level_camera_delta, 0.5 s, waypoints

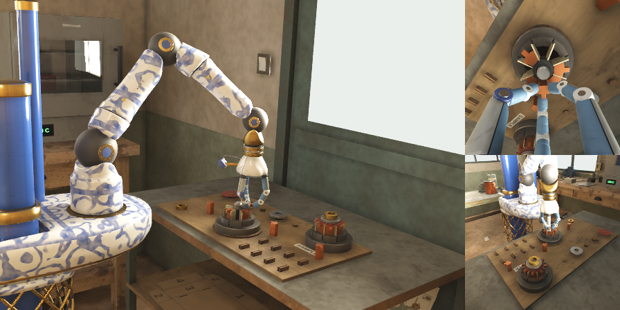R 74 485 1471, -1 100 1, 64 0 76, 18, tips 0 -15 146, 16 9 146, -14 8 146. Base. Camera 583, 1 23 97, 100 -5 0

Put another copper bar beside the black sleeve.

R499505500500500500485t500512494i486490491m515491492 B500500500
